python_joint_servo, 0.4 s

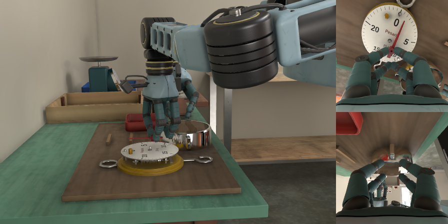R joints 98 85 -114 123 -63 56 23, 368 -208 82, -1 62 -79, -100 -2 0, 30, tips 19 -23 131, 19 23 131, -19 23 131, -19 -23 131. L joints 74 16 -80 95 -105 97 8, 433 -1 77, 0 0 -100, 37 -93 0, 6, tips 19 10 130, 19 -12 130, -19 -6 130, -19 3 130. Torso joints 652. Base. Camera 472 781 290, -7 -98 -21, -100 7 -2
right.servo_j([1.709, 1.478, -1.996, 2.146, -1.095, 0.970, 0.396])
right.gripper.move(0.030)
right.move_thumb(0.019, -0.023, 0.131)
right.move_index(0.019, 0.023, 0.131)
right.move_middle(-0.019, 0.023, 0.131)
right.move_ring(-0.019, -0.023, 0.131)
left.servo_j([1.293, 0.288, -1.396, 1.655, -1.829, 1.685, 0.134])
left.gripper.move(0.006)
left.move_thumb(0.019, 0.010, 0.130)
left.move_index(0.019, -0.012, 0.130)
left.move_middle(-0.019, -0.006, 0.130)
left.move_ring(-0.019, 0.003, 0.130)
torso.move(0.652)
base.move(0.000, 0.000, 0.000)

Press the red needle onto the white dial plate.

left.servo_j([1.287, 0.308, -1.400, 1.638, -1.835, 1.670, 0.100])
left.gripper.move(0.000)
left.move_thumb(0.019, -0.012, 0.118)
left.move_index(0.018, 0.024, 0.105)
left.move_middle(-0.019, 0.027, 0.106)
left.move_ring(-0.019, -0.030, 0.103)
